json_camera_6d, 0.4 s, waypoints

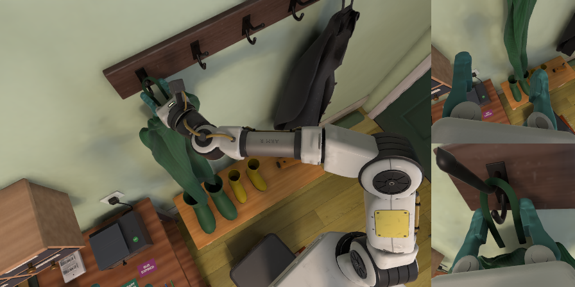R -141 -121 614, -67 -62 41, 72 -67 17, 35. L -160 255 450, -9 -67 74, 96 13 24, 72. Camera 2100, -7 -36 -93
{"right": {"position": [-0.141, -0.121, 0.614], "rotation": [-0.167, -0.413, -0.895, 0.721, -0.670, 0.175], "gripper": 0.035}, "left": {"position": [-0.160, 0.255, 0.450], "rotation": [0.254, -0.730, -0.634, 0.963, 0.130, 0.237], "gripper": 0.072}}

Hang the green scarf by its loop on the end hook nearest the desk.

{"right": {"position": [-0.142, -0.121, 0.614], "rotation": [-0.169, -0.414, -0.895, 0.721, -0.671, 0.174], "gripper": 0.072}, "left": {"position": [-0.160, 0.255, 0.450], "rotation": [0.255, -0.729, -0.635, 0.963, 0.130, 0.236], "gripper": 0.072}}
